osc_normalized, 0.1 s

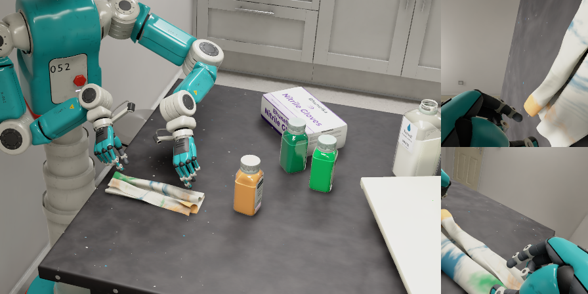R 323 33 50, 45 37 -81, 76 -64 13, 12, tips 10 15 82, 10 46 83, 4 29 49, -7 27 43, -14 27 39. L 445 137 50, 37 25 -90, -76 64 -13, 11, tips 10 -16 82, 10 -45 83, 4 -29 49, -7 -27 44, -14 -26 39. Camera 1472 -399 888, -72 43 -54, 49 87 3

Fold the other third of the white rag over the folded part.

[0.011, -0.007, -0.025, 0.095, 0.026, -0.042, 0.61, 0.000, 0.000, 0.000, 0.000, 0.000, 0.000, 0.000, 0.000, 0.000, 0.000, 0.000, 0.000, 0.000, 0.000, 0.000, 0.006, -0.010, -0.021, 0.095, 0.038, -0.036, 0.65, 0.000, 0.000, 0.000, 0.000, 0.000, 0.000, 0.000, 0.000, 0.000, 0.000, 0.000, 0.000, 0.000, 0.000, 0.000]
